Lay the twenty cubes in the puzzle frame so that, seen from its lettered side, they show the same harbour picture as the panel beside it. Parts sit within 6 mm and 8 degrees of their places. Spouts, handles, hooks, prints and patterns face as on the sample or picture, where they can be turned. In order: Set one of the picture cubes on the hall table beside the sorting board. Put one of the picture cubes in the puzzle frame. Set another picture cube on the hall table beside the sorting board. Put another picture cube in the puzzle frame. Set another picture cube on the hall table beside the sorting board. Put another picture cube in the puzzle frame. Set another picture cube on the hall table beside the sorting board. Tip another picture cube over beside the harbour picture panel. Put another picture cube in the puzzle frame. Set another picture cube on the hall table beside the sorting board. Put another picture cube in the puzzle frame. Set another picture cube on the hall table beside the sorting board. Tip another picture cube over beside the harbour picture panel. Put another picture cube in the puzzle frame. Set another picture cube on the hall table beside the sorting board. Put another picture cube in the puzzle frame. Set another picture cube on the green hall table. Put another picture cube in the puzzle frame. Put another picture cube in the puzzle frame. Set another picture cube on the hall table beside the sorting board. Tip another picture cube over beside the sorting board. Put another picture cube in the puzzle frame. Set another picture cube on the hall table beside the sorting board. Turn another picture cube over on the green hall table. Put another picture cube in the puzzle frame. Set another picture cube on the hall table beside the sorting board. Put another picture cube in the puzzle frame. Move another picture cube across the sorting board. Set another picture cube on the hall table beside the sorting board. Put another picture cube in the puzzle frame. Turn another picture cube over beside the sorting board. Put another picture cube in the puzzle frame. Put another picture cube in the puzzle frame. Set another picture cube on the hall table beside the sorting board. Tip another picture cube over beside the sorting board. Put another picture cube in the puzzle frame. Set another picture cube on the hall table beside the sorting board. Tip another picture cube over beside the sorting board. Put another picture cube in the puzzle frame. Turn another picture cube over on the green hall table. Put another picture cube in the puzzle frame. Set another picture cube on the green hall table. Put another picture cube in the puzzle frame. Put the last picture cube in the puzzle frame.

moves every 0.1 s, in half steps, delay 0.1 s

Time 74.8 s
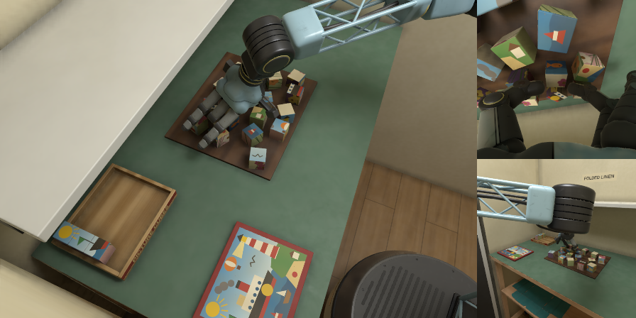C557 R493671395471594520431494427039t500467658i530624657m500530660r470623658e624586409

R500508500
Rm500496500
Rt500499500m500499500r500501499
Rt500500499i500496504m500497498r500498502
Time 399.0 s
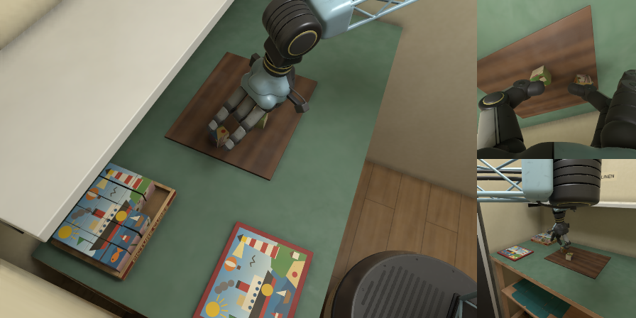C557 R512660386485598510428496431039t500467658i530621660m500530660r470622659e632568412

R507512557503436505500e527438500
R508536543501452504500e524492502
R503542523501474502500i500503497e512522503
R503538505e500526502
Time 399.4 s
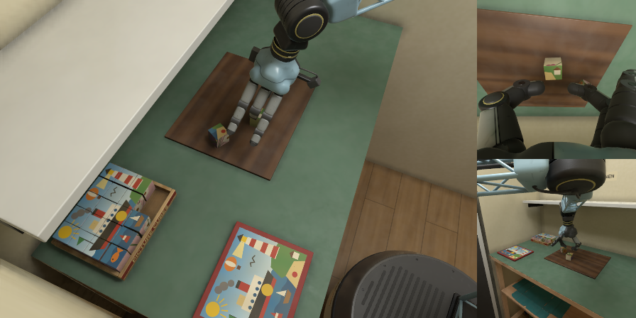C557 R514663397479598503464496407039t500467658i530620661m500530660r470622659e637560412

R499520498i500503497e496512501
Ri500503497
Ri500506495
R500500500
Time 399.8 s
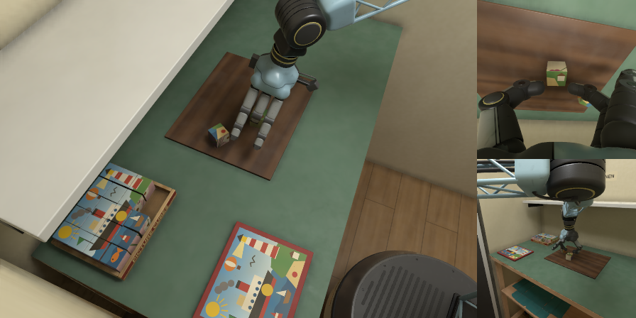C557 R514668397479598503467496406039t500467658i530618663m500530660r470622659e637563412

hold
hold
hold
R500510498500498500500
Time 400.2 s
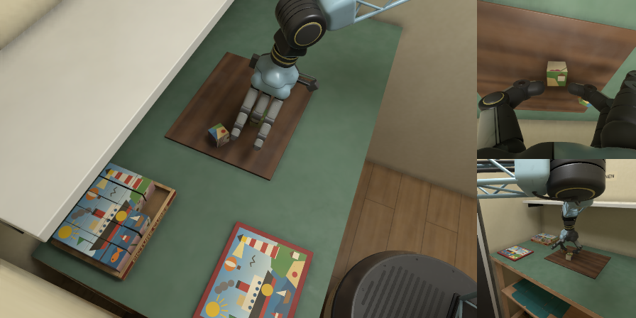C557 R514668398479598503467496406039t500467658i530624658m500530660r470622659e637564412

R501520496
R501524496498498500500
R500520498t500502500m500498500r500502498
R502514500t500505500m500495500
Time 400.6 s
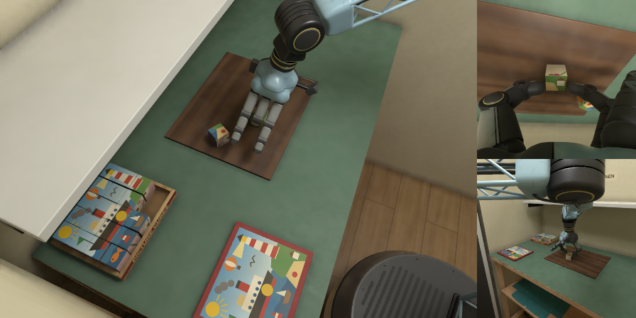C557 R514671397479598502468495405039t500467658i530624657m500530660r470622659e637565412

R500510500t500505500
Rt500505500m500496500
Rt500499500m500499499
Rt500500499i500498502m500496498r500501499
R500500498i500496504r500499501
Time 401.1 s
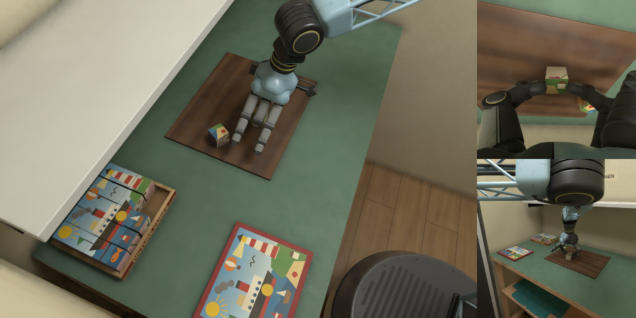C557 R514673397479598502468495405033t500470658i530624658m500527660r470621660e636566412

R500498498i500494505r500497502e505506503
R500496500t500501500i500495504m500497500r500497502
R500496500t500502500i500496503
R500492500i500496503r500495504
R500480500i500495503r500494504
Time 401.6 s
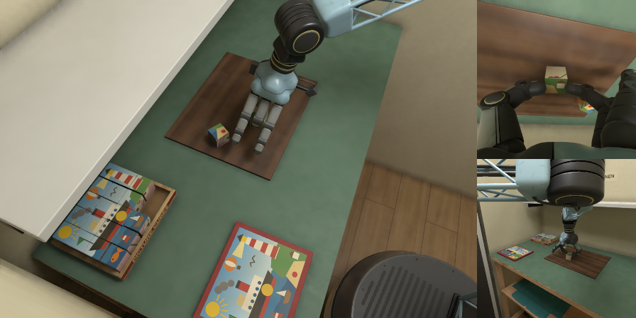C557 R514672397479598502468495405032t500470657i530618663m500525660r470617663e637566413

R500464498t500503499i500495503m500497499
R504440491i500496503r500497502e515464499
R512426474i500497502r500499501e518458500
R527442438e525460500
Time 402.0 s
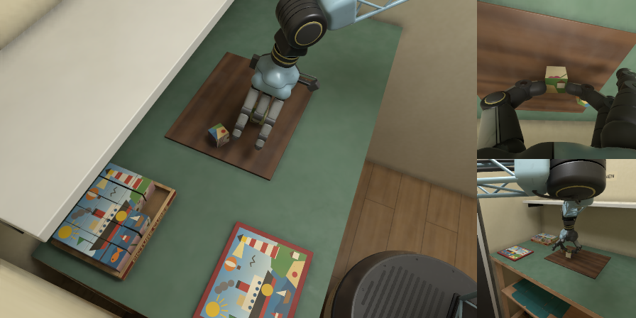C557 R514666396479598502468495405032t500470658i530612666m500526660r470611667e638562412

R540472407500504500500e516468500
R546502390500520500500e507482497
R545502393500536500500e498490500
R543506403498548500500e490518500
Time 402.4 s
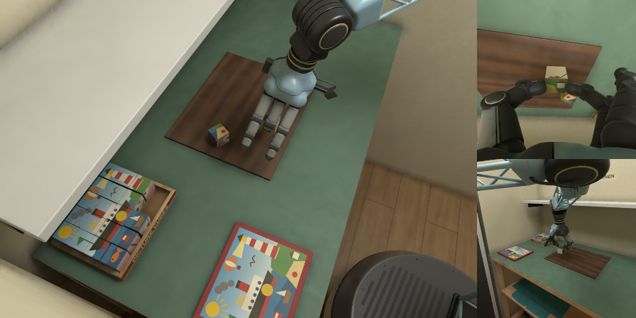C557 R521658381479598504463496407032t500470658i530610668m500526660r470611668e641555412

R536502414498554500500e485526503
R532506423498558500500e471526500
R527502426498560500500e458516496
R526504430499562498500e453520497
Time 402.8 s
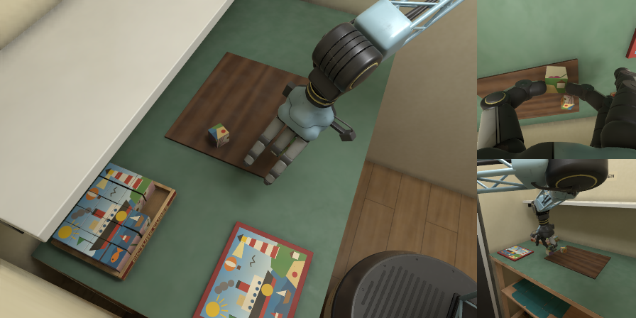C557 R529659363481598511433495426032t500470658i530610668m500526660r470611668e638559412

R528502433499562498500e448524494
R528504433500564500500e446526494
R526514434500562500500e441532490
R520540447500552498500e445544491
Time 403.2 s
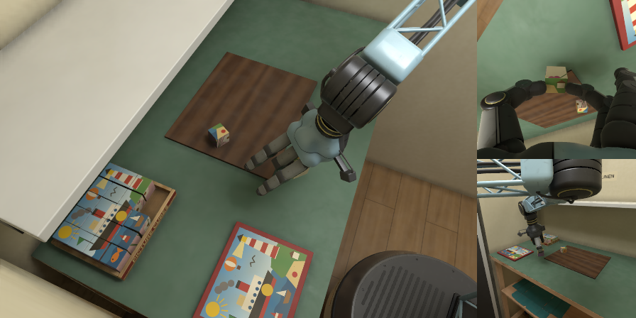C557 R535660350487598518408495462032t500470658i530610668m500526660r470611668e629564411

R517566461499536498500e459562491
R509568479498520500500e477556493
R504552493e491534496
R500534500500500500500e495522497
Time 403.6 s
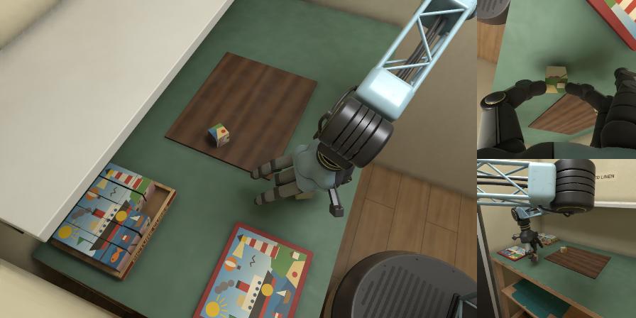C557 R539670341493598520401496489032t500470658i530610668m500526660r470611668e620574409

R498516501
R500506500
hold
hold
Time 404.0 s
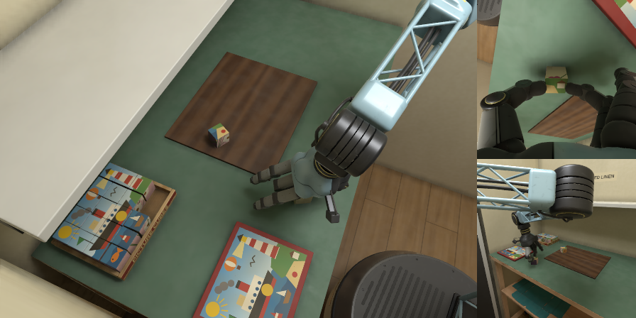C557 R539674341493598520401496489032t500471658i530610668m500526660r470611668e620577409

Rt500501500m500497500
Rm500499500
Rt500499500m500501500
R500498500
R500484500t500498500m500502500
R500464500500502500500t500498500i500501499m500502500r500501499
R495436505496510499500t500495500i500507495m500506500r500507495e511470505
R490420508492516498500t500495500i500511492m500506500r500510492
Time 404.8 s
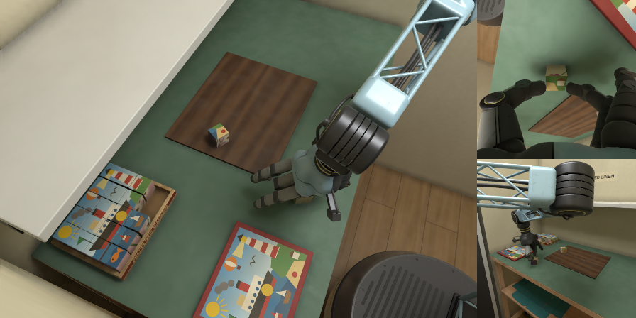C557 R539671341493598520401496489035t500469658i530610668m500527660r470611668e620574409

R492440508494512499500r500511492
Ri500508494r500508494e494440499
Ri500505496r500505496e483428494
R500500500500500500500e481422492
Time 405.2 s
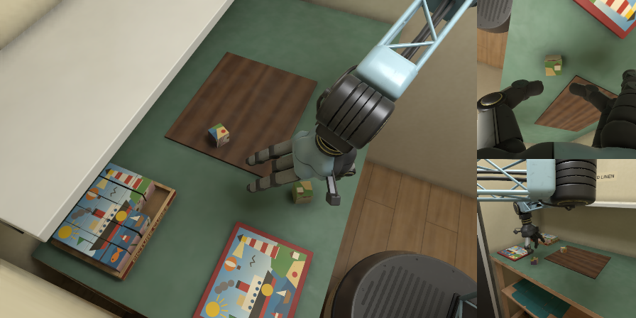C557 R537660342495598517400496497044t500465657i530621660m500533660r470622659e621566410

Rr500501499e484436490
R500500500i500501499e484440488
Re483440486
Re485438486
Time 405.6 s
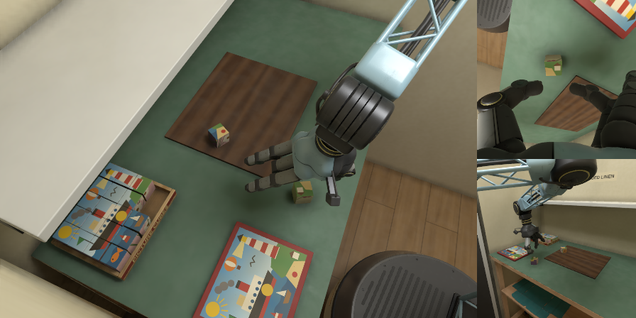C557 R537660342495598518400496497045t500464657i530624658m500533660r470624658e617552408

Rr500502498e483438484
Re482440481
Re480442479
Re479444477
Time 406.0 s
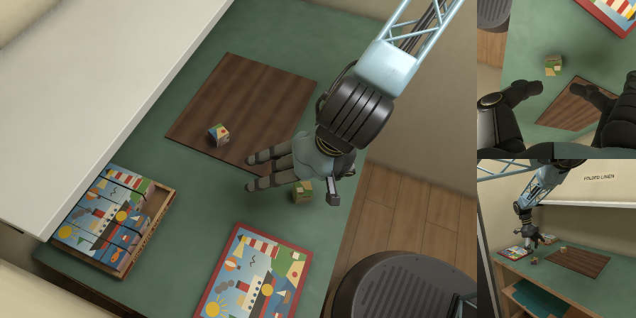C557 R537660343495598517400496497045t500464657i530624657m500533660r470623659e613540404

Re481444477
Re479446475
Re480446473
Re480448471
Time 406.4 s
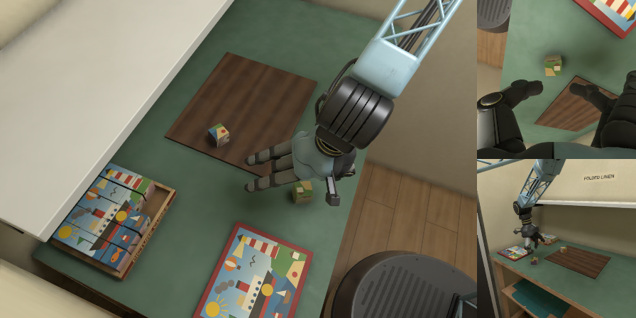C557 R538660343495598518400496497045t500464657i530624657m500533660r470623659e609529399

R500498498e479448468
Re479450468
Re477452468
R500500500e477454468
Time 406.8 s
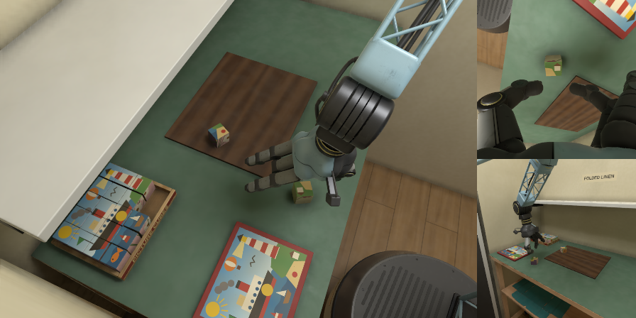C557 R537660342495598517400496497045t500464657i530624657m500533660r470623659e605518393

Re477456466
Re478458464
R500500500e478458462
Re478460462
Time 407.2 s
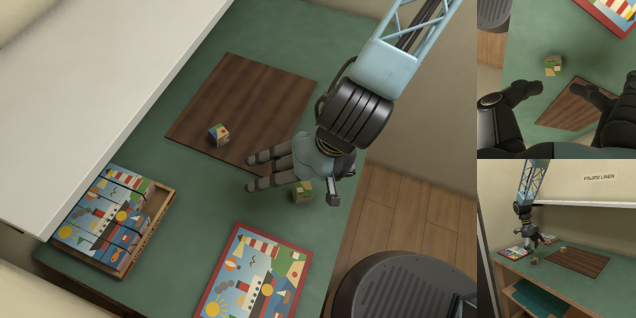C557 R538660342495598517400496497045t500464657i530624657m500533660r470623659e600510386

Re478462462
Re478464462
Re477464460
Re478466460
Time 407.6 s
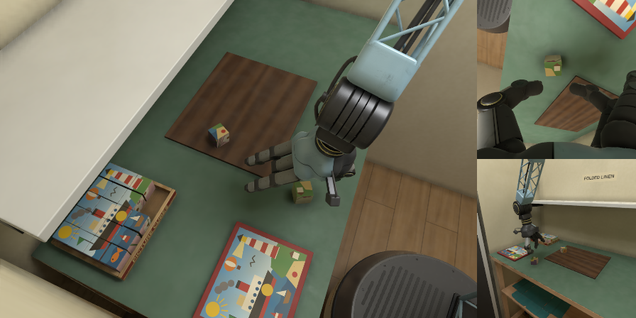C557 R537660343495598517400496497045t500464657i530624657m500533660r470623659e595502379

Re478468460
R500500498e478470460
Re478472460
Re478474460
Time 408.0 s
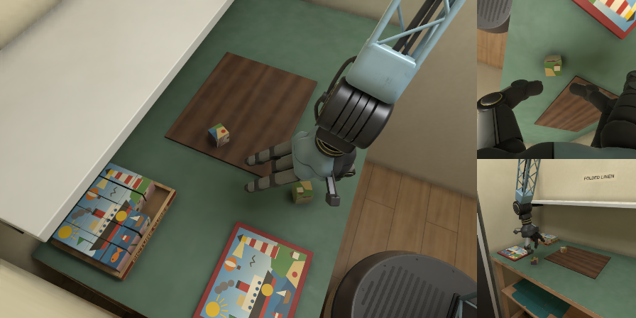C557 R537660343495598517400496497045t500464657i530624657m500533660r470623659e591496370

Re478474460
Re479476458
Re480478461
Re480480461
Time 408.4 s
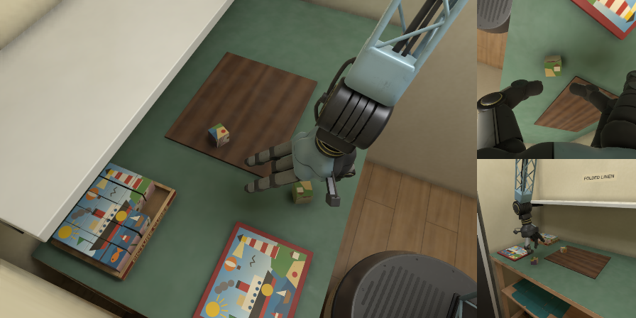C557 R537660343495598517400496497045t500464657i530624657m500533660r470623659e587490362

Re481480459
Re481482459
Re481482459
R493498504494510501500t500501501m500497500r500502498e490488479
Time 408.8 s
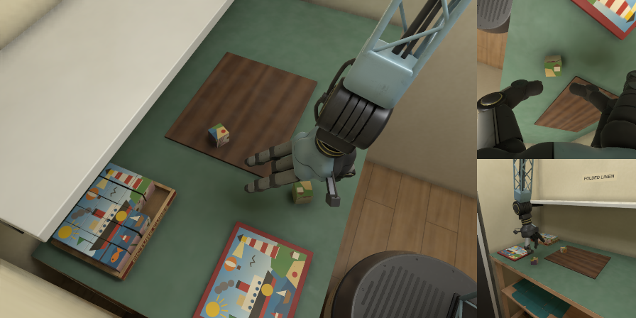C557 R537660342495598517400496497045t500464657i530624657m500533660r470623659e583487354

R482498514484530500500t500503501m500496500
R471498528475548502500t500503500
R467500535468562505500t500503500e557536591
R463500537467570511500t500503499i500499501m500498499r500502498e567542600
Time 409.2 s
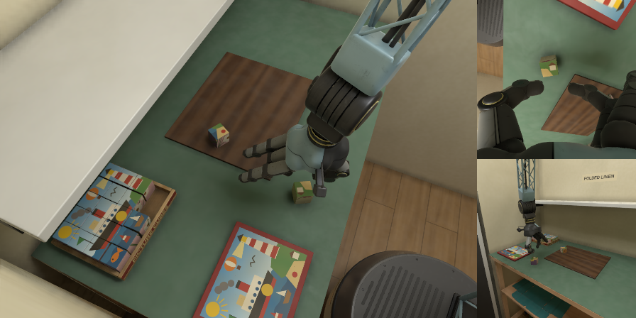C557 R535660344497599511401496510041t500466658i530624657m500531660r470622659e584487356

R460502538465572517500t500502500i500501500m500499500r500504497e569542592
R458502540466574521500e563536574
R456502539469574526500r500503497e549526553
R456504539473574529500r500501499e530514530
